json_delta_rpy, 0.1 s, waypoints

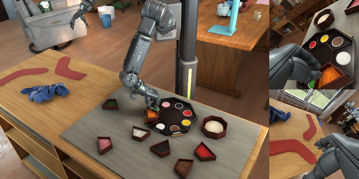R 565 -59 1135, 0 0 -100, 100 0 0, 81, tips 13 -10 103, 18 89 104, 3 90 105, -11 90 102, -24 88 86. L 209 575 942, 0 0 -100, 100 3 0, 4, tips 13 -31 105, 20 -46 106, 5 -49 105, -8 -34 55, -18 -33 50. Base. Camera 312 1418 1681, -3 -80 -59, -99 10 -9

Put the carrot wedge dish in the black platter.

{"right": {"position": {"x": -0.3, "y": 0.1, "z": 0.2}, "rotation": {"roll": 0.1, "pitch": -0.1, "yaw": 0.0}}, "left": {"position": {"x": -5.8, "y": 1.4, "z": -3.4}, "rotation": {"roll": 2.6, "pitch": -12.1, "yaw": -5.2}, "grip": 0.69, "thumb": {"thumb_x": 0.0, "thumb_y": 28.6, "thumb_z": 0.1}, "index": {"index_x": 0.1, "index_y": -29.9, "index_z": 0.1}, "middle": {"middle_x": 0.0, "middle_y": -27.6, "middle_z": 0.1}, "ring": {"ring_x": 0.0, "ring_y": -0.2, "ring_z": 0.5}, "little": {"little_x": 0.2, "little_y": 0.0, "little_z": 0.1}}, "base": {"forward": 0.7, "left": -0.4, "turn_left": 0.0}}
